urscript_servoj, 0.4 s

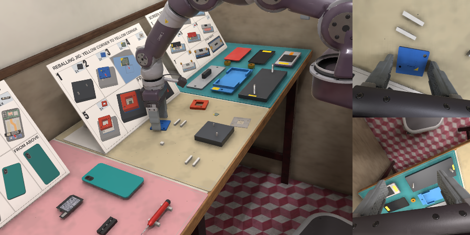R joints -7 -12 25 122 0 45 7, 312 -157 272, 0 0 -100, 0 100 0, 94. L joints 18 64 15 60 0 41 15, 546 344 21, -1 0 -100, -54 84 1, 66. Torso joints 741. Base. Camera -209 881 570, 67 -54 -51, -67 -73 -11
servoj([-0.1226, -0.2115, 0.4445, 2.1274, -0.0001, 0.7812, 0.1227]) # right
rq_move(0) # right
servoj([0.3063, 1.1257, 0.2535, 1.0476, -0.0066, 0.7178, 0.2636]) # left
rq_move(76) # left
set_torso([0.741])
set_base([0.000, 0.000, 0.0000])

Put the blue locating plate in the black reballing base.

servoj([0.3072, 1.1397, 0.2558, 1.0401, -0.0064, 0.7082, 0.2623]) # left
set_base([0.000, 0.000, -0.0004])
